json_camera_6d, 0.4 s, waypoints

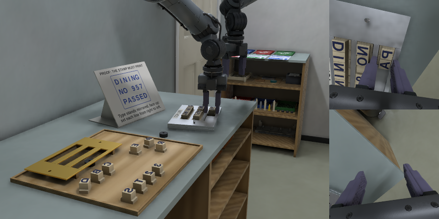R 288 -153 1488, 1 96 28, 87 -14 46, 74. L 165 -1 1249, 1 96 28, 97 6 -23, 29. Base. Camera 382, -1 -96 -28
{"right": {"position": [0.288, -0.153, 1.488], "rotation": [-0.484, -0.242, 0.841, 0.875, -0.141, 0.463], "gripper": 0.074}, "left": {"position": [0.165, -0.001, 1.249], "rotation": [0.241, -0.273, 0.931, 0.970, 0.060, -0.234], "gripper": 0.029}, "base": [0.000, 0.000, 0.000]}

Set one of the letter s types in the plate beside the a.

{"right": {"position": [0.288, -0.153, 1.488], "rotation": [-0.485, -0.242, 0.841, 0.875, -0.141, 0.464], "gripper": 0.074}, "left": {"position": [0.153, -0.024, 1.213], "rotation": [0.138, -0.279, 0.950, 0.990, 0.032, -0.134], "gripper": 0.029}, "base": [0.000, 0.000, 0.000]}
